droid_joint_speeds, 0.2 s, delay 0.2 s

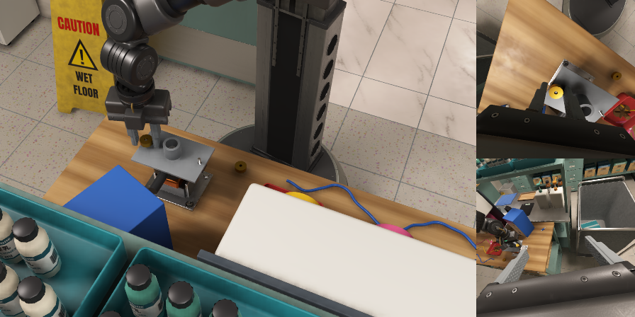R joints 20 106 12 138 -50 6 -51, 443 -373 428, 74 34 -58, 42 -91 -1, 110. L joints 109 -8 -129 85 -50 22 -149, 529 -4 121, 1 0 -100, -45 90 0, 32. Torso joints 798. Camera 1028 536 972, -51 -33 -79, -54 84 -1

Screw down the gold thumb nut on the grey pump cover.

[0.01, -0.01, -0.01, 0.00, -0.01, 0.00, 0.00, 0.00, -0.20, 0.09, 0.37, -0.11, -0.46, -0.15, 1.84, 0.71, 0.000]
